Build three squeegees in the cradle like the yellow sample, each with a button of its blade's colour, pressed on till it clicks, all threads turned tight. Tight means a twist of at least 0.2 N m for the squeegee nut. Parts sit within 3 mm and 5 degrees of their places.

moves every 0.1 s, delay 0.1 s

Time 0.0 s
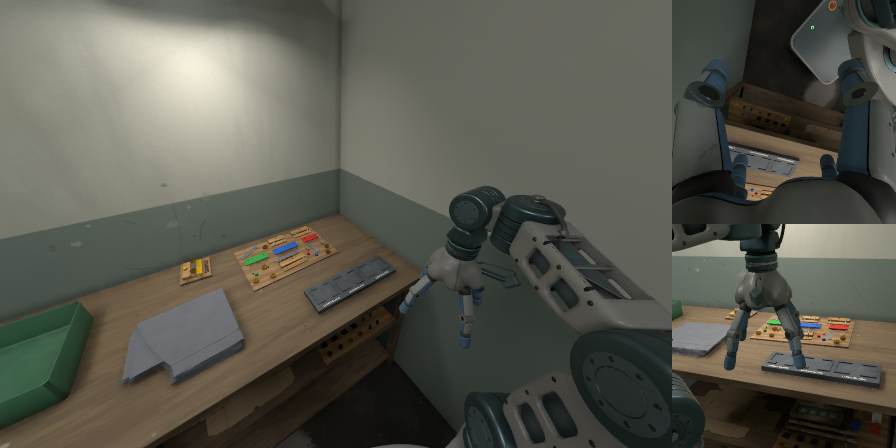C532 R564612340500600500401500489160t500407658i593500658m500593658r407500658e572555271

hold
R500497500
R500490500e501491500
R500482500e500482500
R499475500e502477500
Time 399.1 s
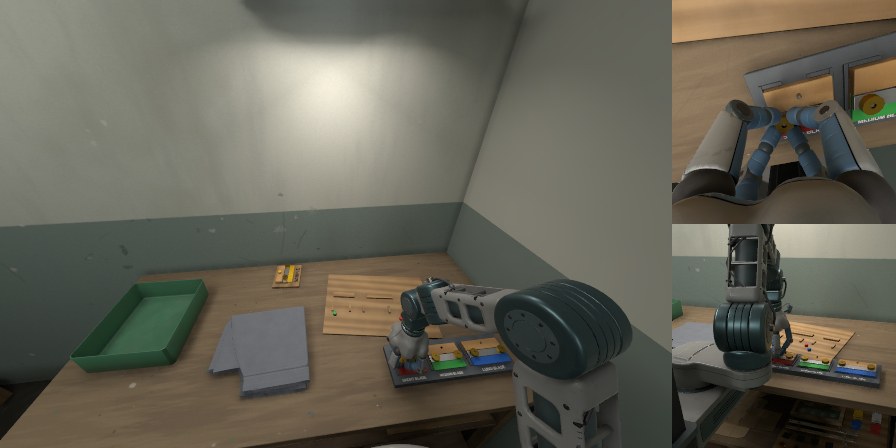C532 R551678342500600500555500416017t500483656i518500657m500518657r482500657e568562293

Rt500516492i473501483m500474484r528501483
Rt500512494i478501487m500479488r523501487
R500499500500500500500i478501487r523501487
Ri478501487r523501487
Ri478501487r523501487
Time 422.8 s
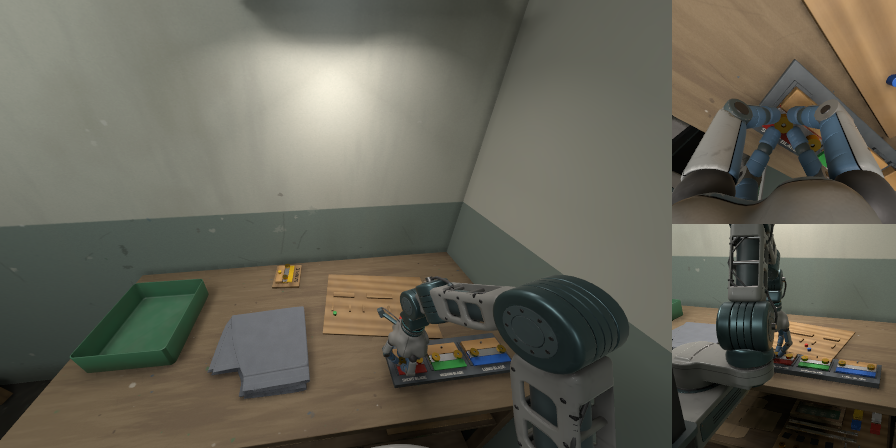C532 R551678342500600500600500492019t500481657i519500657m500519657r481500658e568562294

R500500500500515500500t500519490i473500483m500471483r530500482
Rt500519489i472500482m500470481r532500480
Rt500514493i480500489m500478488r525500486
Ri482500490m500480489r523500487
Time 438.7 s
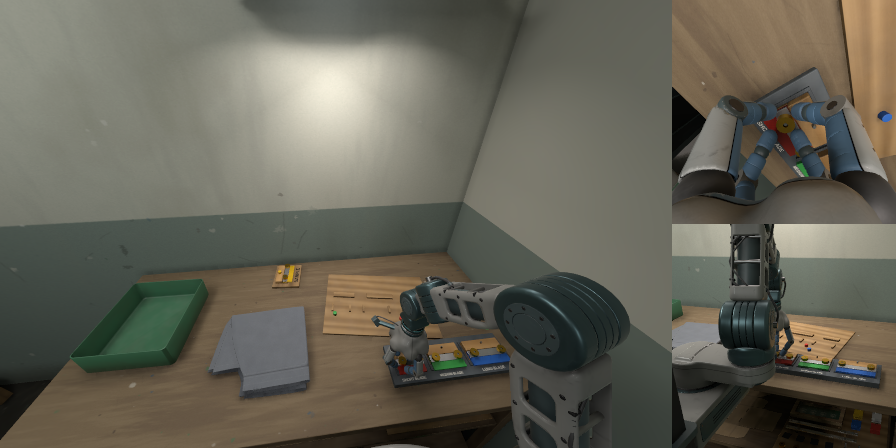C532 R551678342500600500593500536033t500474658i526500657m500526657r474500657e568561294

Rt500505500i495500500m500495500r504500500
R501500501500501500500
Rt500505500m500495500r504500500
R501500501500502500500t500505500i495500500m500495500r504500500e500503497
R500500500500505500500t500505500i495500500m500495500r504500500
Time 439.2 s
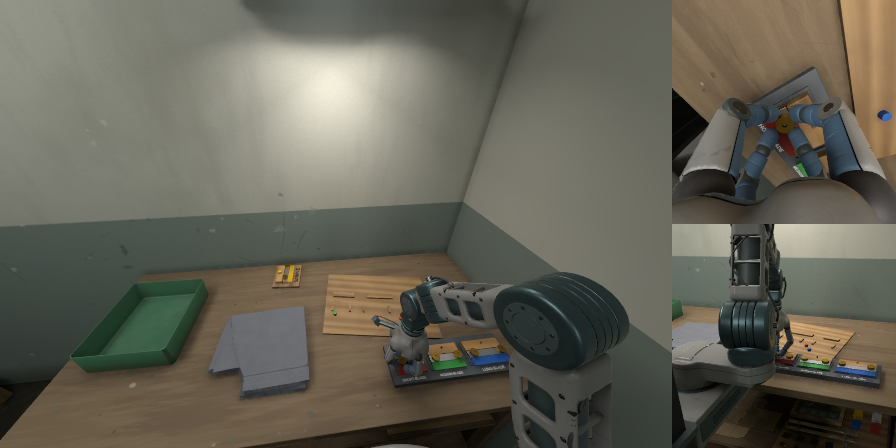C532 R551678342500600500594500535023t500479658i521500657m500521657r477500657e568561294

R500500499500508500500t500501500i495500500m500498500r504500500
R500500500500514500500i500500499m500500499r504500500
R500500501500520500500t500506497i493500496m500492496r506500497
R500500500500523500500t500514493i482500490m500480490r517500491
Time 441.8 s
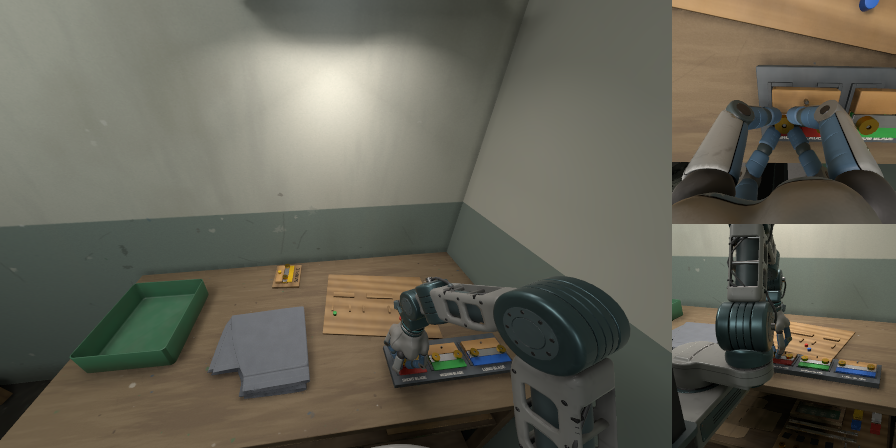C532 R551678342500600500579500439020t500482657i519500658m500521658r480500657e568562293

Rt500492500i507500500m500507500r492500500
Rt500493500i507500500m500505500r495500500
Rt500496500i505500500m500502499r498500500
R500498500i502500500
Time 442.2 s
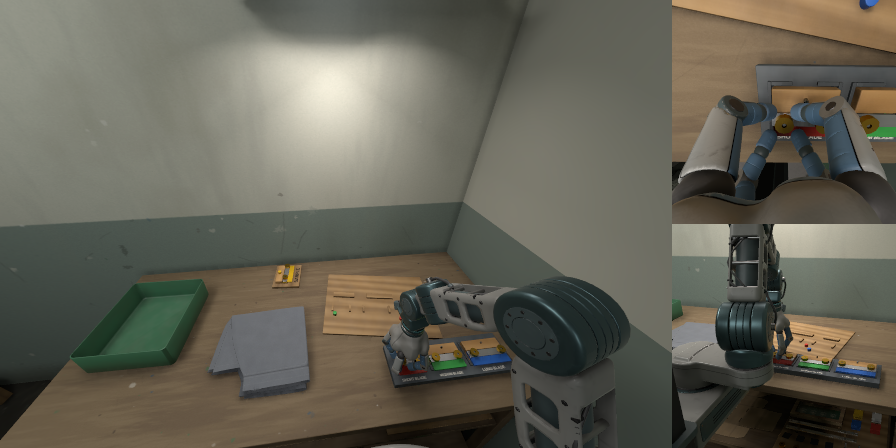C532 R551678342500600500579500439034t500474657i526500657m500527658r473500657e568562293

R500491500
R500483500
R500480500
R500482501
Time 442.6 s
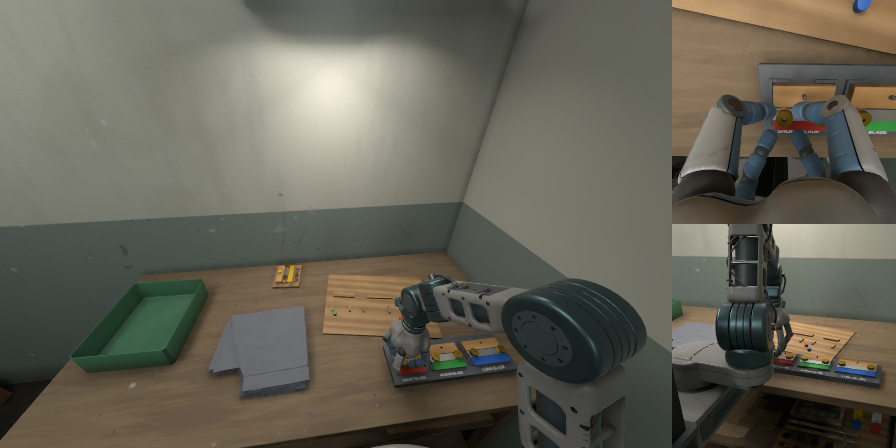C532 R551672342500600500579500439034t500474657i527500657m500526657r474500657e569560290

R500489501
hold
hold
hold
Rt500497502i505500502m500503502r495500502
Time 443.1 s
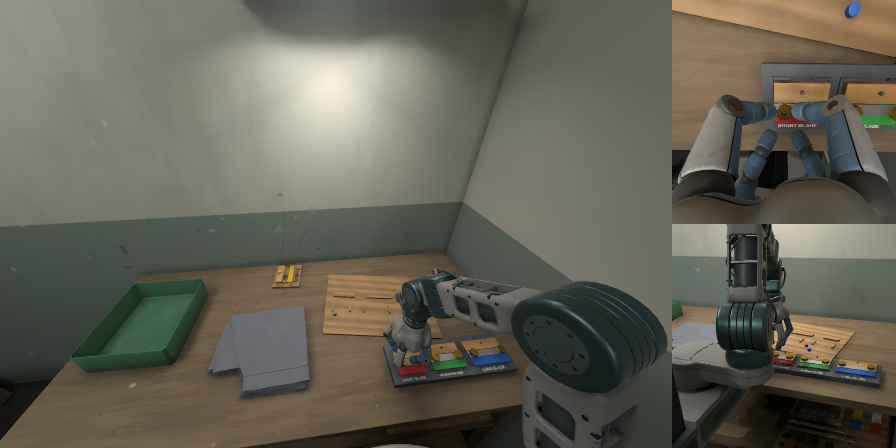C532 R551669342500600500579500439034t500474657i527500657m500526657r474500657e570559288

Rt500481506i520500505m500519506r474500506
Rt500459506i566500500m500543506r445500503
Rt500444500i577500490m500556501r423500490
Rt500454495i567500482m500550495r433500482
Rt500472493
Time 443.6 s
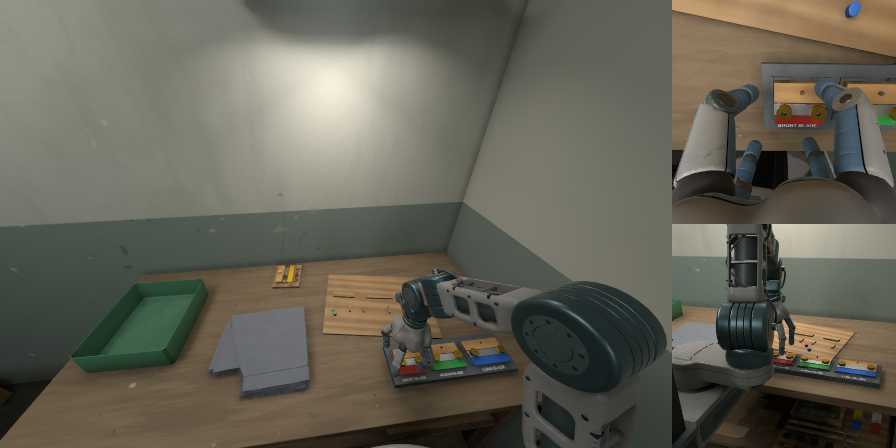C532 R551669342500600500579500439108t500435664i578500662m500562664r426500663e570559288

Ri517500489m500515495
Ri512500491r486500489
Ri509500493
R502500506t500512500i508500494m500489500r492500493
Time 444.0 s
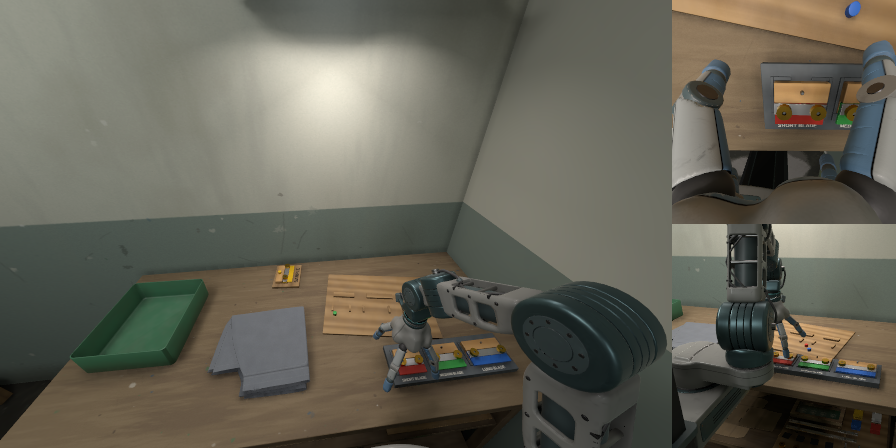C532 R551669342500600500579500439160t500407657i618500643m500593658r382500643e570559288

R505501517t500513500i505500496m500488500
R508502531t500512500m500489500e499511521
R510503543t500511500m500490500
R513503549t500512500m500489500
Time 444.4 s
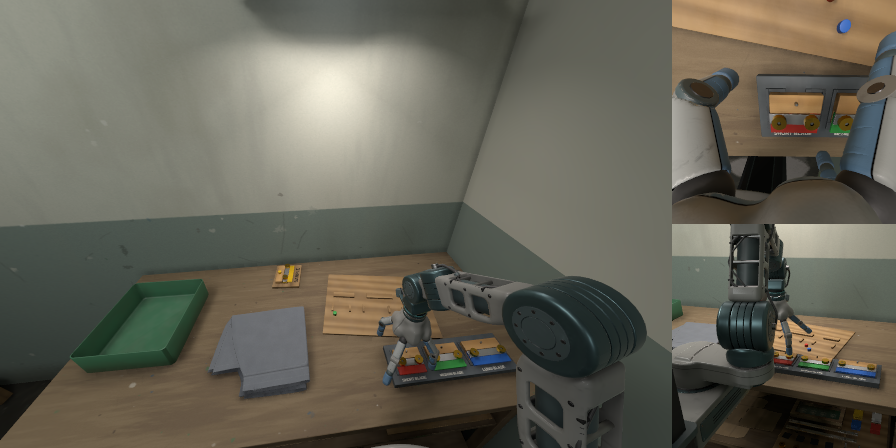C532 R554670351500600500579500439141t500421657i624500638m500581658r376500638e569563297

R514504553t500512500m500489500
R514505553t500512500m500490500
R513506551t500512500m500490500
R511509544t500512500m500489500
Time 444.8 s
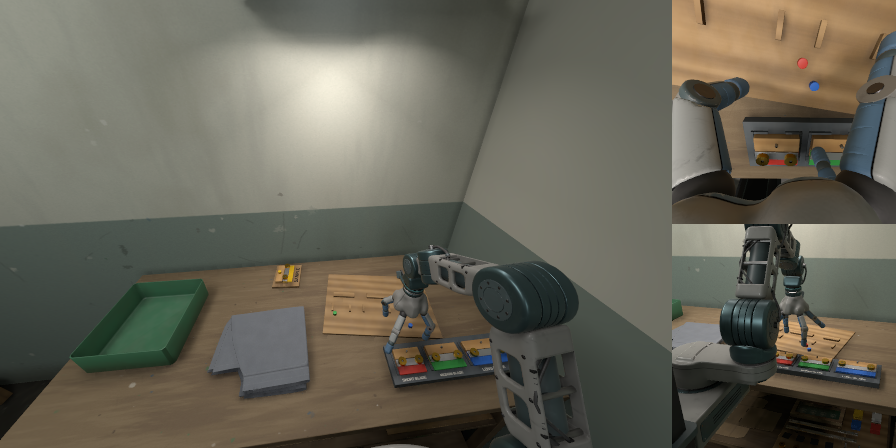C532 R560671373500600499579500439114t500436658i624500638m500569658r376500638e570570315

R508511532t500512500m500489500
R505509519t500512500m500489500
Rt500512500m500489500
Rt500512500m500488500
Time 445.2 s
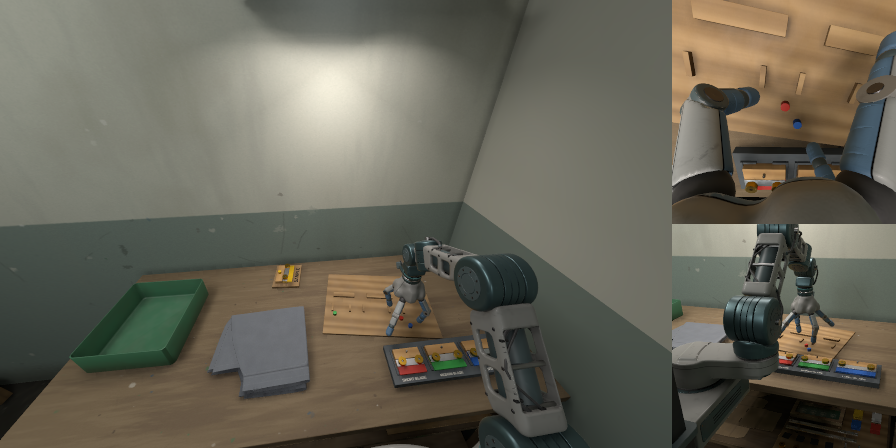C532 R563675385500600500579500439086t500451658i624500638m500556658r376500638e570575323

Rt500512500m500488500
Rt500512500m500487500
Rt500513500m500487500
Rt500513500m500486500
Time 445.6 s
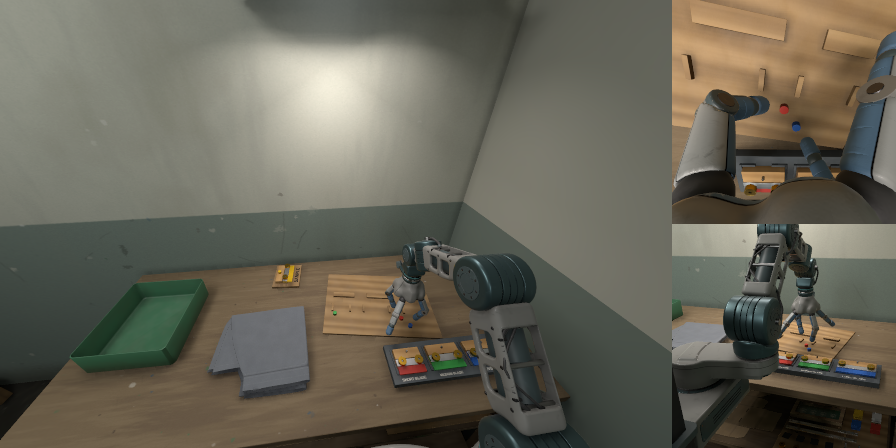C532 R563675385500600500579500439057t500466658i624500638m500542658r376500638e570574323

Rt500511500m500486500
Rt500506499m500486499
Rt500503499m500495498r500500501
Rt500511495i498500502m500485493r503500503
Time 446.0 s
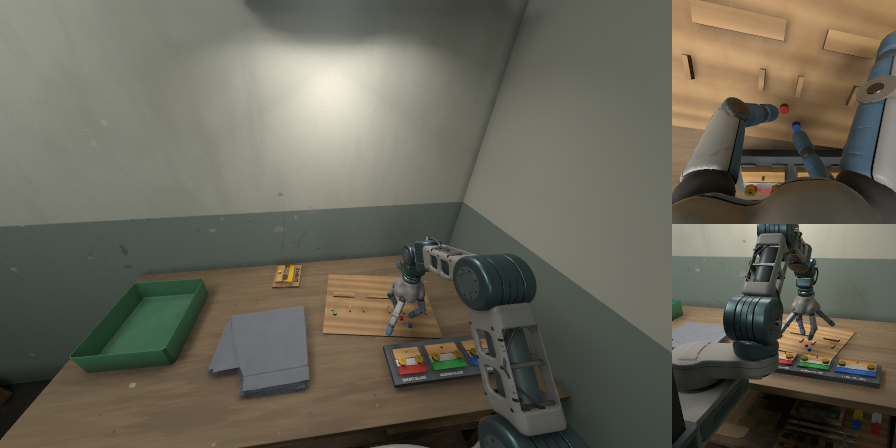C532 R563675385500600500579500439031t500478658i624500638m500528658r376500638e570574323

Rt500501500i499500500m500495500r500500501
Rt500507497i498500501m500486495r503500502
Rt500513492i495500504m500477487r505500504
R500501501t500497502i501500499m500504502r499500499
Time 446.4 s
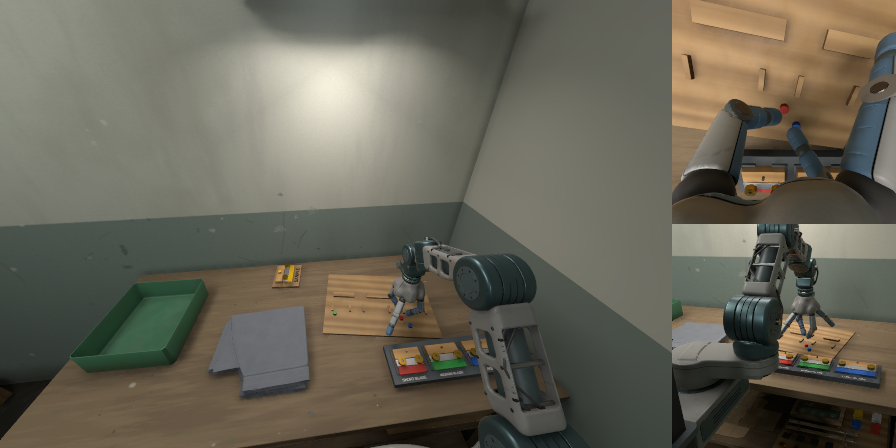C532 R563675385500600500579500439011t500485655i622500639m500515654r378500640e570574323

R500503501t500500501i500500501m500499500r500500501
R500504500t500489506i503500497m500513508r496500497
R500505500
R500504500e501506499
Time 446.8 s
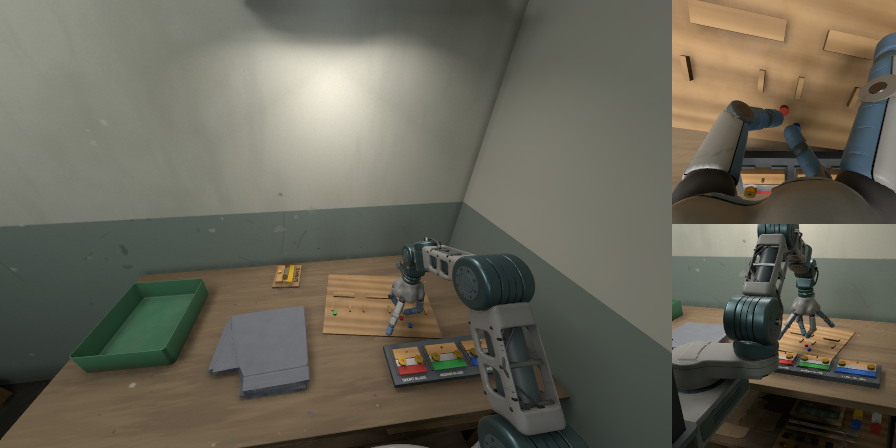C532 R563676385500600500579500439009t500485655i623500639m500513654r378500640e570575323

R500504500e501506499
R500504500e500502501
R500504501m500501500
R500506501
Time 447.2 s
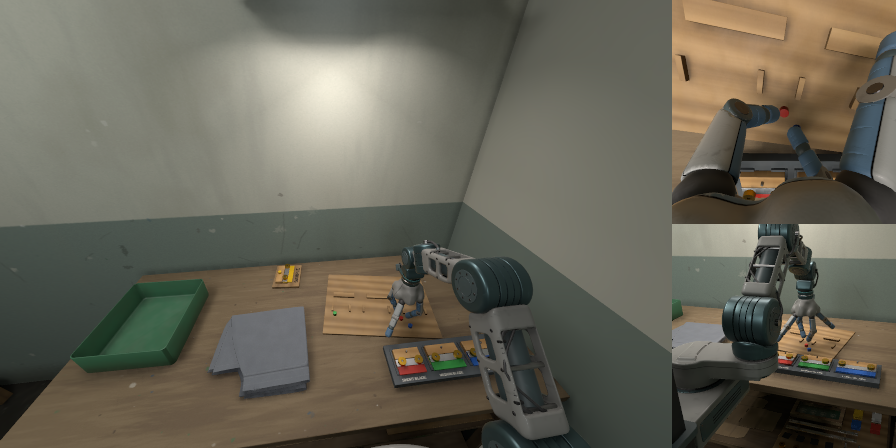C532 R563679386500600500579500439021t500479658i624500638m500520657r376500638e570577324

R500509499
R500511499
R500510500
R500506500
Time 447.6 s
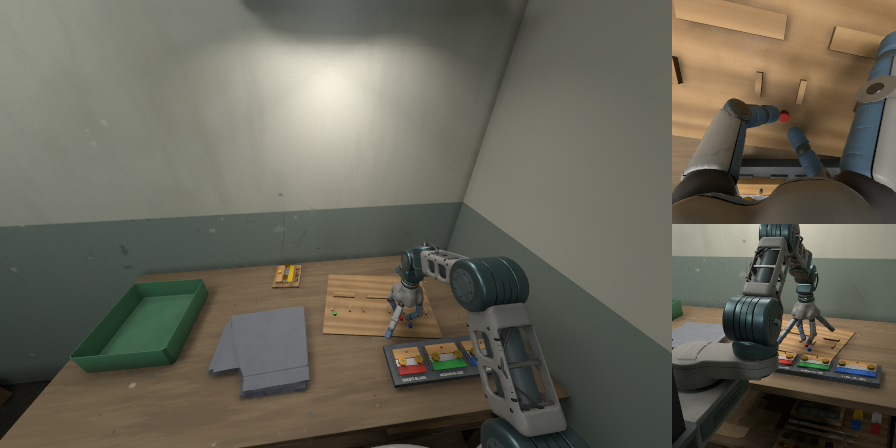C532 R563683385500600500579500439022t500479658i624500638m500520657r376500638e570578325

R500502500
hold
hold
Rt500505500m500495500
R500500500
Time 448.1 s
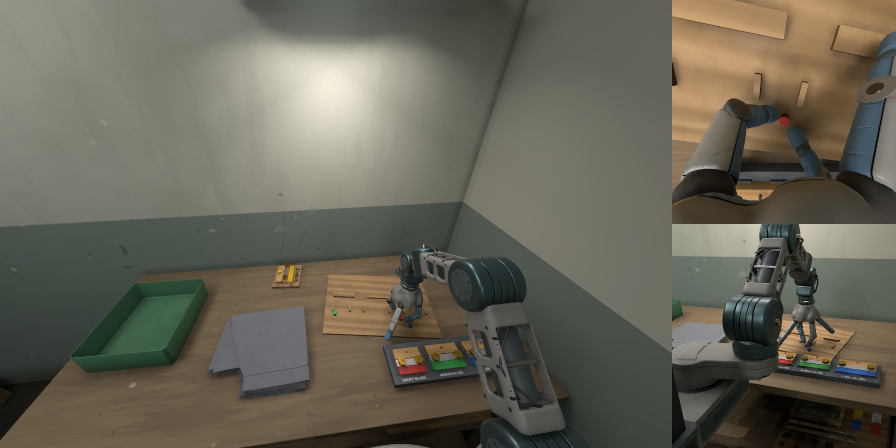C532 R563684385500600500579500439020t500480658i624500638m500520657r376500638e570579325

Rt500506500
Rt500506500m500495500
Rt500505500m500495500
Rt500506500m500495500
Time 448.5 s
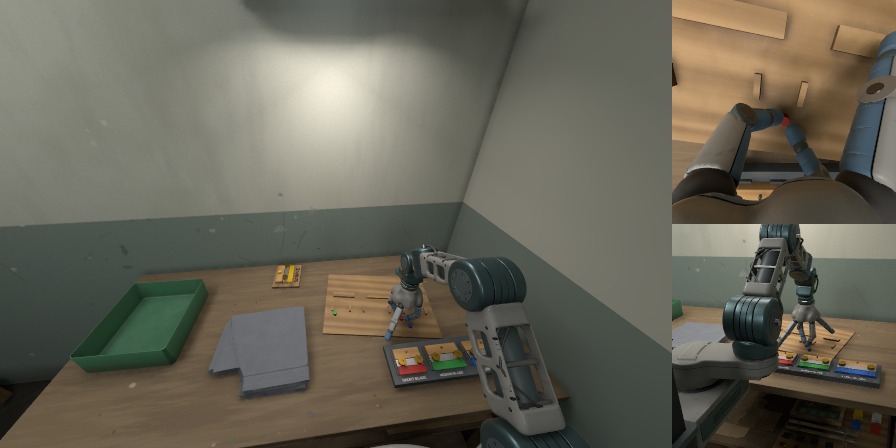C532 R563684385500600500579500439007t500488658i624500638m500513657r376500638e570579325

Rt500506500m500495500
Rt500504500m500495500
Rt500499500m500495500
Rt500505497m500494497
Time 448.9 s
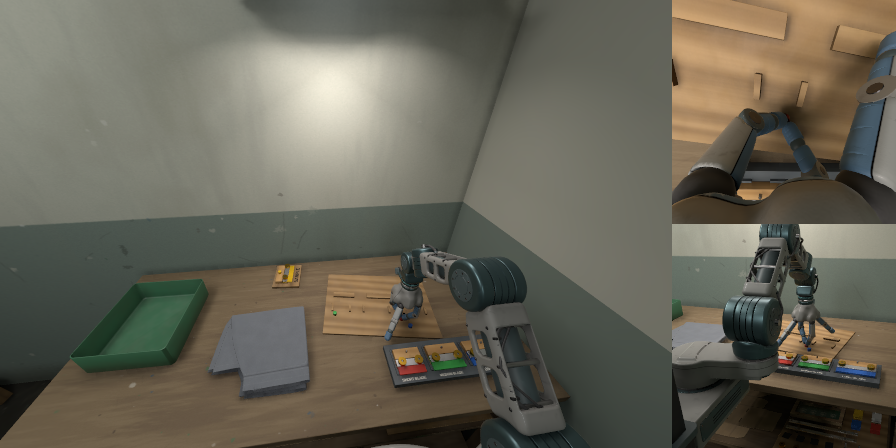C532 R563683386500600500579500439000t500492658i624500638m500509658r376500638e570579325

Rt500511494i497500503m500486492r503500502
Rt500517491i493500506m500480486r506500506
Rt500516491i493500506m500479486r507500506
Ri493500506r507500505
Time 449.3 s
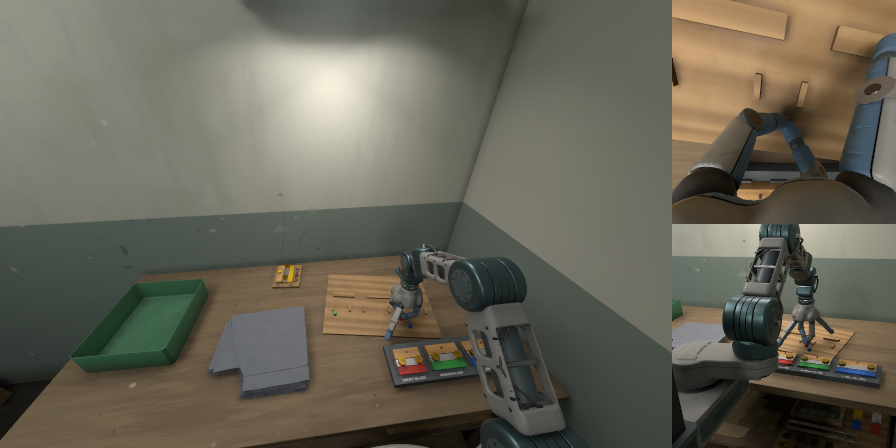C532 R563683386500600500579500439000t500493657i620500642m500508657r380500642e570579325

Ri493500505r507500505
Ri493500505r507500505
Ri493500505r507500505
R500502500i493500505r507500505
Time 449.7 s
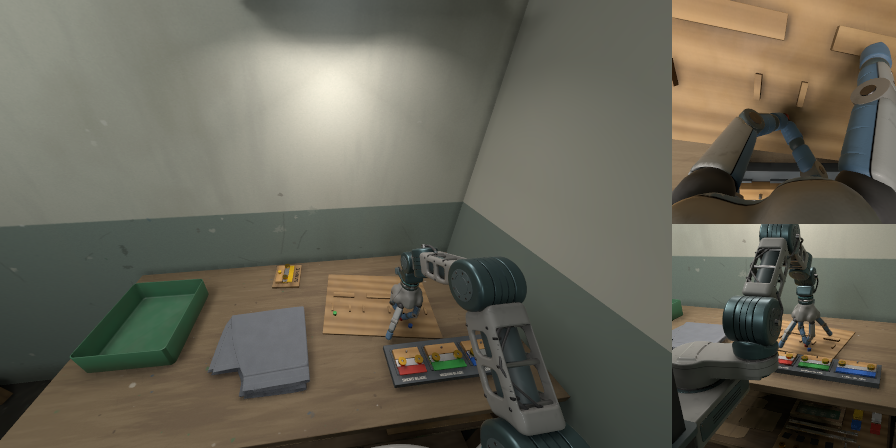C532 R563683386500600500579500439000t500494657i611500648m500508657r389500648e570579325

R500501500i493500505r507500504
R500496499i496500503r507500504
R500490499i499500500
R500487500i503500498r506500503
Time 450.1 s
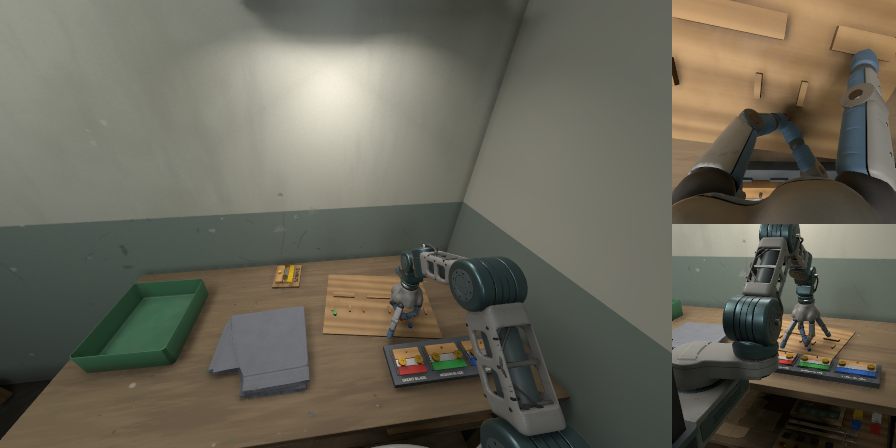C532 R563681385500600500579500439000t500494657i606500652m500508657r397500653e570578324

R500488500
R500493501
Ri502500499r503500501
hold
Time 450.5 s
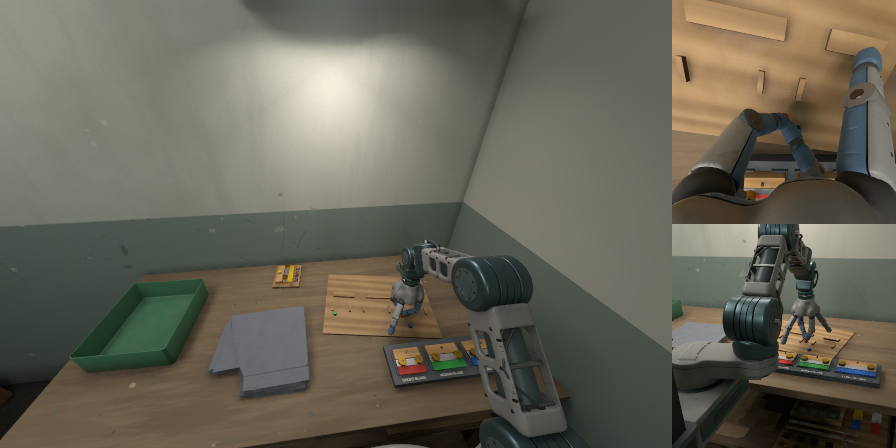C532 R563678386500600500579500439000t500494657i609500650m500508657r402500656e570576324

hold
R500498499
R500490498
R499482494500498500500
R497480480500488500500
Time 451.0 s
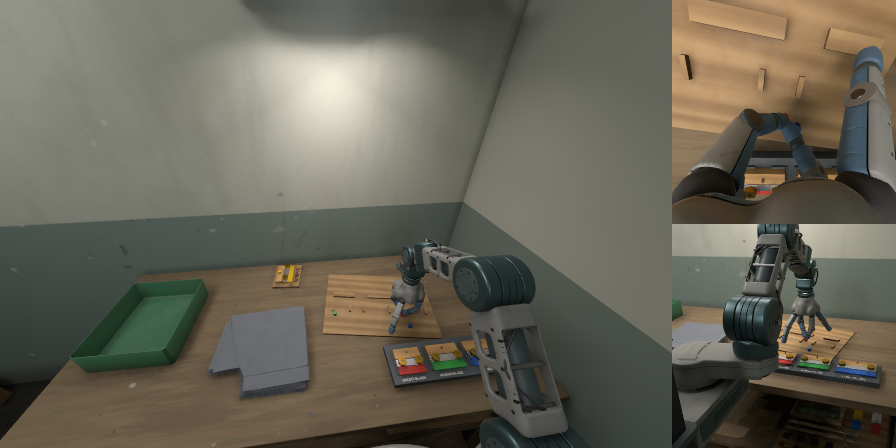C532 R563675385500600500579500439000t500494657i609500650m500508657r403500656e570575323

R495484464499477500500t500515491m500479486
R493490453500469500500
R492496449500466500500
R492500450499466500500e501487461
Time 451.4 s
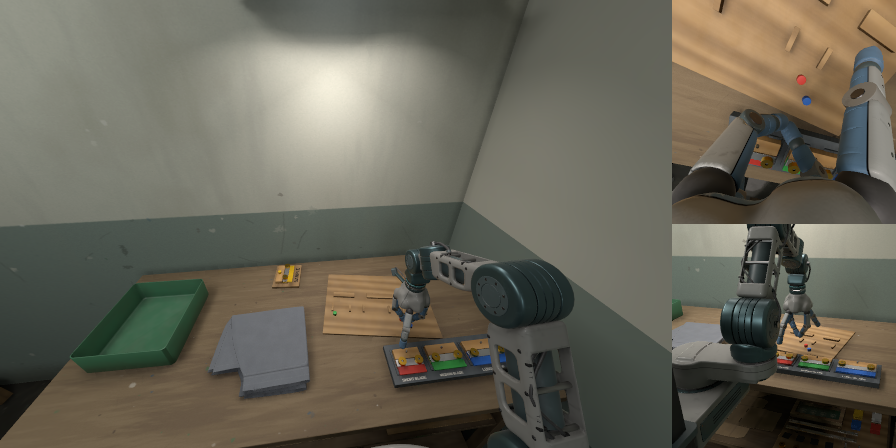C532 R560670367500600501597500477000t500495657i609500650m500508657r403500656e571566306

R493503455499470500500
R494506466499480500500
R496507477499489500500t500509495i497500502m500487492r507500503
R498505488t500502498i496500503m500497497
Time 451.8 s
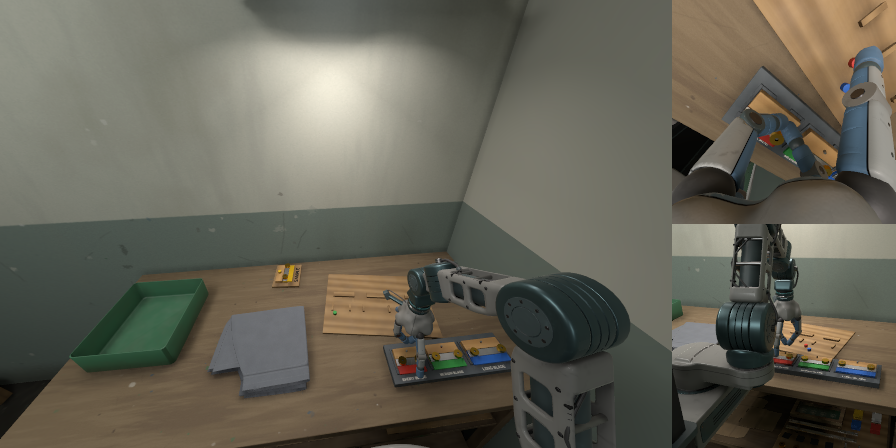C532 R557671351500600501600500509000t500494657i609500650m500508657r404500656e571562295

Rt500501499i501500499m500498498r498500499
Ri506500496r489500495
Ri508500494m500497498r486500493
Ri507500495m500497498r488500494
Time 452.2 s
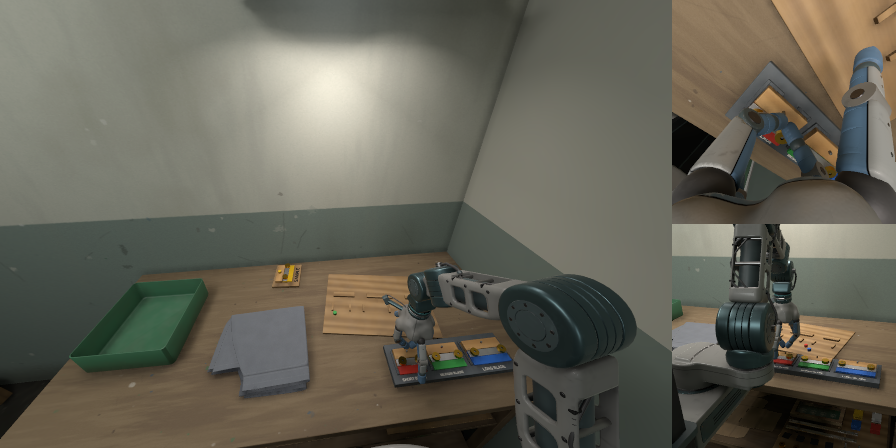C532 R557672350500600500600500509000t500494657i611500649m500509657r399500654e571562295

R501500506500496500500t500500499i505500496m500499498r491500495
R503499517500488500500t500493500i506500495m500505500r489500493
R506499530500478500500t500486501i506500495m500511501r486500490
R508500543500469500500t500486501i506500495m500512501r487500490
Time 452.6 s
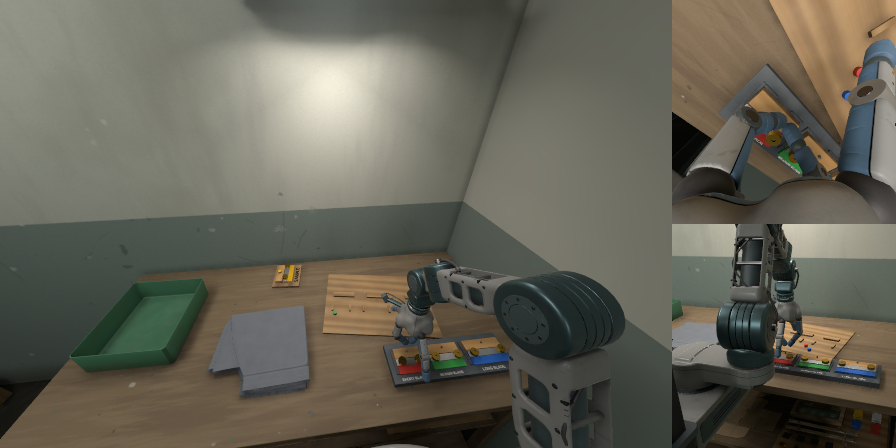C532 R558671355500600500598500521002t500490657i617500644m500511656r388500648e571563297

R509501550500464500500i505500495r490500492
R510503552500463500500i504500496m500504500
R509506545501468500500t500499500i503500497e501520533
R506510532501479500500
